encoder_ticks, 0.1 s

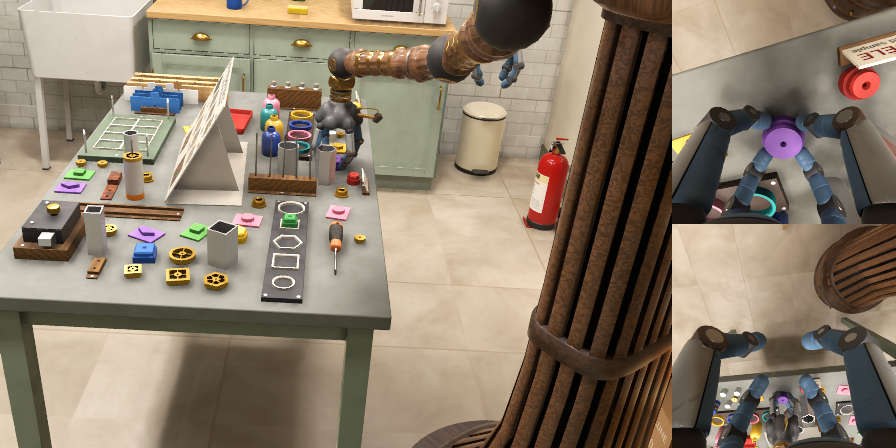R joints 68 80 -88 129 83 -98 -30, 525 -302 307, 0 0 -100, 0 100 0, 69, tips 0 -45 179, 44 0 179, 0 44 179, -44 0 179. L joints -42 64 83 43 -66 -76 -11, 809 -24 23, 0 0 -100, -99 15 0, 52, tips 0 35 179, 36 0 179, 0 -36 179, -35 0 179. Torso joints 523. Base. Camera -680 1238 872, 67 -57 -48, -62 -78 6
2825,2953,1045,3521,2991,933,1712,69,0,-45,179,44,0,179,0,44,179,-44,0,179,1569,2772,2987,2537,1293,1186,1928,52,0,35,179,36,0,179,0,-36,179,-35,0,179,523,0,0,2048

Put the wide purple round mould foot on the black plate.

2824,2953,1045,3520,2991,933,1712,69,0,-44,179,44,0,179,0,45,179,-45,0,179,1570,2772,2987,2536,1293,1186,1928,34,0,25,174,22,0,172,0,-22,173,-20,0,172,523,0,0,2048
